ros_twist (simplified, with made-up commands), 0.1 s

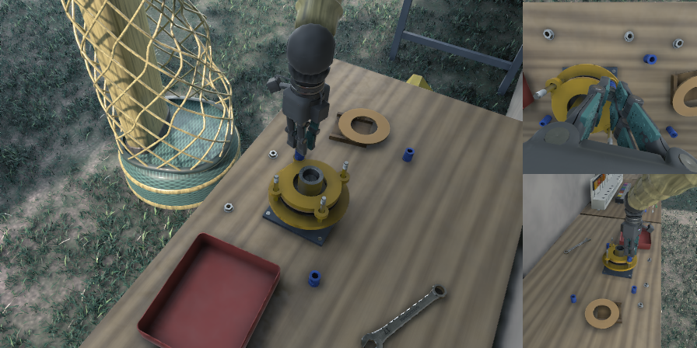R 595 -639 150, 0 1 -100, 61 79 0, 13. Camera 627 -1288 815, -12 63 -77, 98 18 0

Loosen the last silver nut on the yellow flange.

twist: {linear: {x: 0.000, y: 0.000, z: 0.000}, angular: {x: 0.00, y: 0.00, z: 1.84}}
gripper: {position: 0.000}
